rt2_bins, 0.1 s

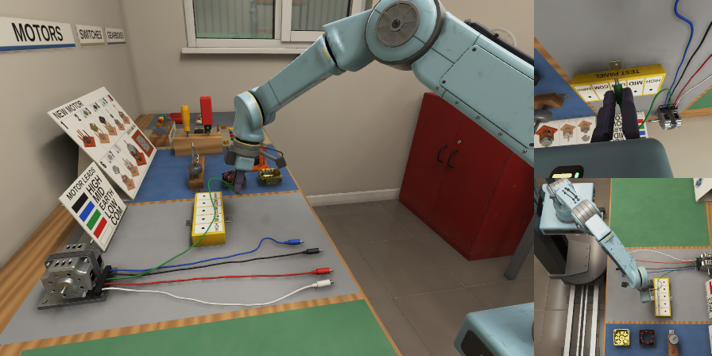R 497 -492 902, 24 5 -97, -12 99 2, 11. Camera 537 134 1231, -16 -88 -44, -98 18 1

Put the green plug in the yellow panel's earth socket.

0 133 118 129 130 113 129 255
